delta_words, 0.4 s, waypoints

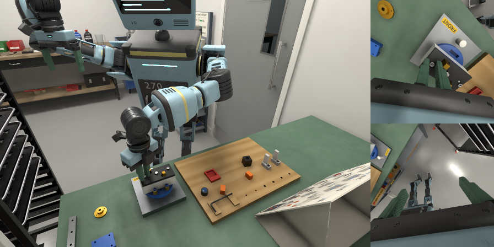R -428 193 693, 0 100 0, -98 0 19, 110. L -140 488 459, 0 100 0, 63 0 78, 14. Base. Camera 603, 0 53 85, 100 0 0

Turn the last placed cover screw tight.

R right 0 L right 0 cw 6 close 13
